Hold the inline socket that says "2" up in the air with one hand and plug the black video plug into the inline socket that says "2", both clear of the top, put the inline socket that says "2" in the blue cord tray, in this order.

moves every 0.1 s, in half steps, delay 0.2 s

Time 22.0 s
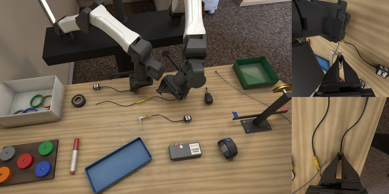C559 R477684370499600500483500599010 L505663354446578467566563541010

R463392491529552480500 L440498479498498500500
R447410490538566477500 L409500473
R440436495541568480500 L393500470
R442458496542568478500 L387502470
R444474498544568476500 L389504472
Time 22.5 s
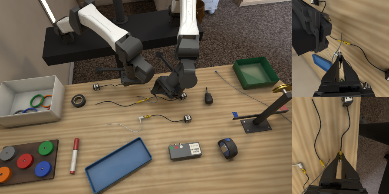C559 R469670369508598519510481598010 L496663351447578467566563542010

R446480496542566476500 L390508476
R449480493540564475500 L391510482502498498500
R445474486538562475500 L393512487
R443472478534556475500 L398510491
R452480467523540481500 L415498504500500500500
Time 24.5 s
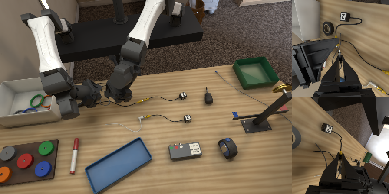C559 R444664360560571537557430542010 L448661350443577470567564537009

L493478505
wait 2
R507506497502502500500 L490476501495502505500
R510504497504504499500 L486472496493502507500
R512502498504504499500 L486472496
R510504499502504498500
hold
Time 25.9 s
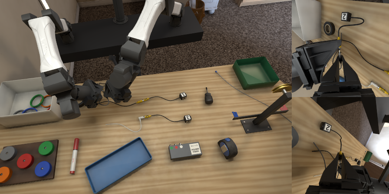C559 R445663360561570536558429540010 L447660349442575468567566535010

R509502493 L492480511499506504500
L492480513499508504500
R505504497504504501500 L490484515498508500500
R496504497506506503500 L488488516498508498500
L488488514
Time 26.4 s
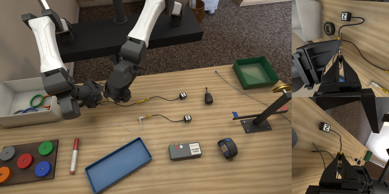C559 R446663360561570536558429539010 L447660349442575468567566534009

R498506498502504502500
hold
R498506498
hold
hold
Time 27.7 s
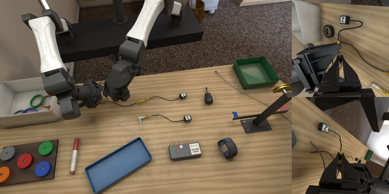C559 R446663359563570535559429538010 L445661353441576472569565533009

R578448309397500443500 L392498798600562523500
R585436290386500437500 L389496823610568522500
R585434288384500437500 L390494826610568522500
L393494822
hold
hold
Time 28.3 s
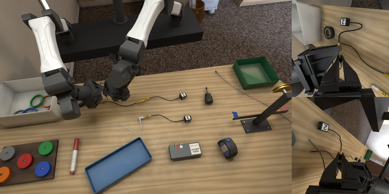C559 R447663358564569534558428538010 L443661355439575475568566534009

R585434288
R583436292386500439500 L396496816
R574446307395500444500 L401500793599562516500
R566458326406500450500 L408506761587556515500
R557468347417500456500 L414510732575552513500
R548478365428502463500 L422512701565546511500
R541486385440502469500 L431516668553540510500
R532492406451502475500 L440514637542532506500
R523496425462502482500 L451512604532526505500
R514500445473502488500 L463510572522520503500
R507502469485500494500 L480508540512512500500
R497502490496500499500 L495504505502504498500
R489502508507500507500 L510498475492496497500
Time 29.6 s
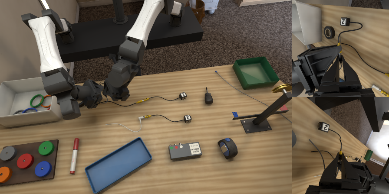C559 R446663359562570535559429538010 L445661353441576472568566533010

R482502526515500510500 L523492451482490495500
R482500528517500510500 L524490447482488495500
L519490452
hold
hold
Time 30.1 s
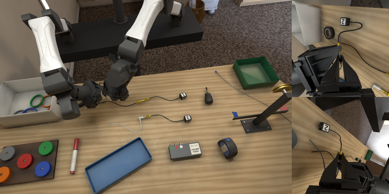C559 R445663360561571536560429537010 L446661351443576470569565532009

R492502513509500505500 L503494478492496499500
R500502500500500502500 L492500501500502502519
R501502496500500500500 L492500503500502500500
R499502496 L492498499
R500502498500500500500
R502502498 L492488499
L511462510
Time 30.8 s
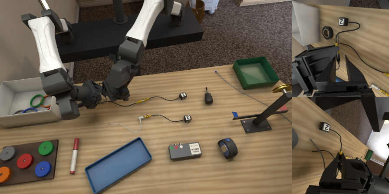C559 R445663359562571535560429537010 L446662353443577472570564533028

R500502500 L531428521497502504524
R497494504 L542394532
R493486507 L542370528497502506540
R488470512498500502500 L532362519
R482444516494500501500 L525386512
R478414515486502498500 L514426502
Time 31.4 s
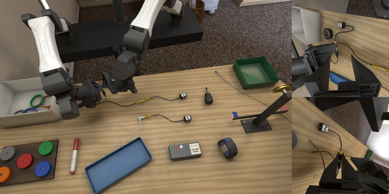C559 R445662360562570536560428536010 L454651357444578473570562535074

R474396510480500497500
R476390501470496498500
R482396485462492499500 L504480501
R495410463450484499500
R504420444439476499500
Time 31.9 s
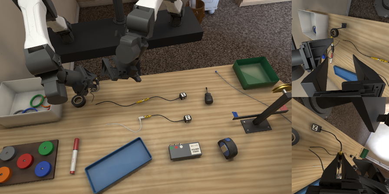C559 R441645362563573528559432544010 L457638358443577472569564533075

R508438428431468502500
R512458419429462504500
R517486411434460511500
R518506402437458515500
R521514400437460517500
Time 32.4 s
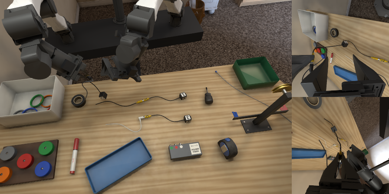C559 R442629350561579504547460578010 L457638358443577472569564533075

R520512404437462519500
R522508404436464521500
R525506398432466521500
R525504395430470520500
R521506400432472523500
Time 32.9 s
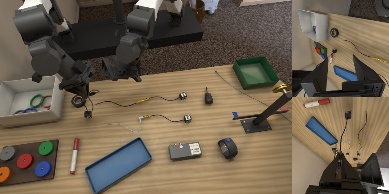C559 R446629325553581476515519597010 L457638358443577472569564533075

R521488396428476522500
R524470392426478522500
R526460391428482520500
R526468393437486517500
R522492406453490515500
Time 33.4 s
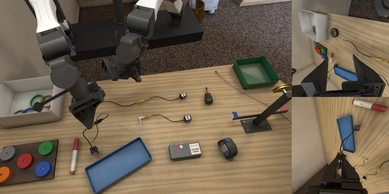C559 R451633300547569445487567573010 L457638358443577472569564533075

R520510420465494515500
R515514439476496513500
R508510457485498508500
R507500477
R502498488493500503500
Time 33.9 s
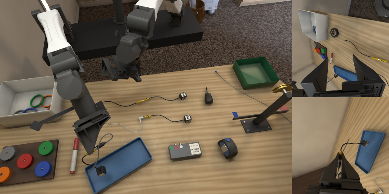C559 R455629279545550427473586542010 L457638358443577472569564533075

hold
hold
hold
hold
hold
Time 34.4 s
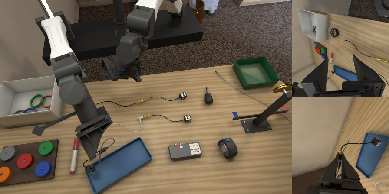C559 R457629277546549426471587539010 L457638358443577472569564533075

hold
hold
hold
hold
hold
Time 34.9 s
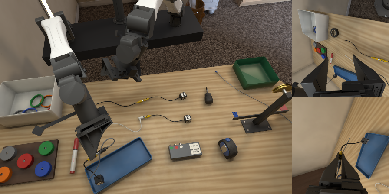C559 R457629277546549426471587540010 L457638358443577472569564533075

hold
hold
hold
R497506495494502501500
R498528498492502503500
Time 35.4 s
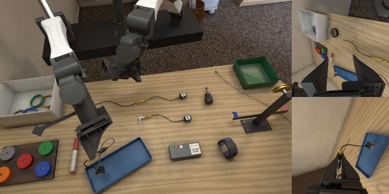C559 R457629277546549426471587540010 L457638358443577472569564533075

R502574502499498504500
R511594508505494505500
R527576512507492505500
R542578518509490505500
R550594529517492509500
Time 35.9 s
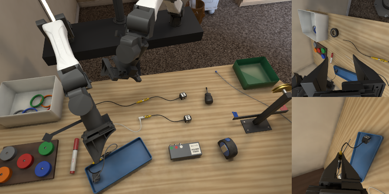C559 R457646278545553428468584543010 L457638358443577472569564533075

R553610536523492511500
R553612538524494514500
R550602533521494511500
R539592526517492509500
R527586520515492506500
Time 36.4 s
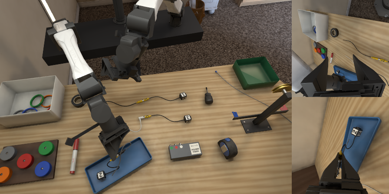C559 R468663284545564438460577550010 L457638358443577472569564533075

R520572517
R508550511508496503500 L502482502
hold
hold
hold
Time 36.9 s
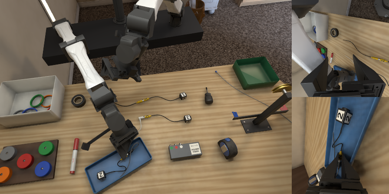C559 R473679288545571445455571555010 L457638358443577472569564533075

hold
L528482518
R505522509 L556482534495502503500
R499528508 L581478552
R495536507506498503500 L590474560
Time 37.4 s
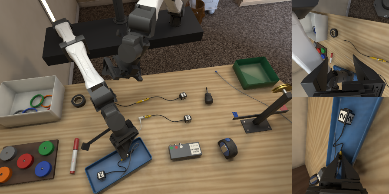C559 R474678288545570445456571554010 L460638360443577472569564533075

R497540510 L595476566498502502500
R495540509 L593484568500502502500
L582490560
L564492548
L536492529
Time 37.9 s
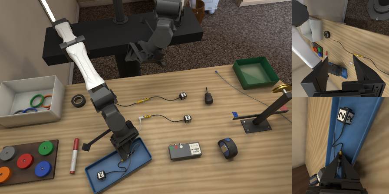C559 R473679287546569444456572553010 L480635373442577472569564533075

hold
hold
hold
R495514507506498503510
R498488502502498502500
R495470507
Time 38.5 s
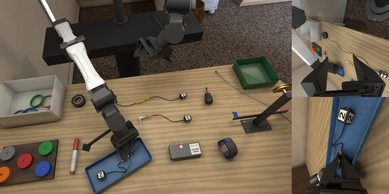C559 R473679286546568443457573553010 L488635378442577472569564533075

R490444511504498503500
R487410520
R481382532496500497518
R479366546491500495500
R476368555485502492519
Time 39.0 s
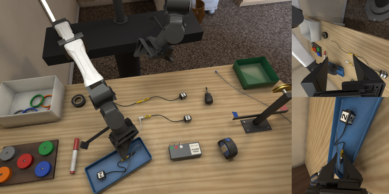C559 R472674289545571446455570555020 L488635378442577472569564533075

R466390566
R461420573493502495518
R466448568
R474470557
R485482534
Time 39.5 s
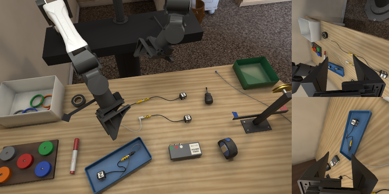C559 R464650303546567442457574552074 L488635378442577472569564533075

hold
R499486506
hold
hold
hold
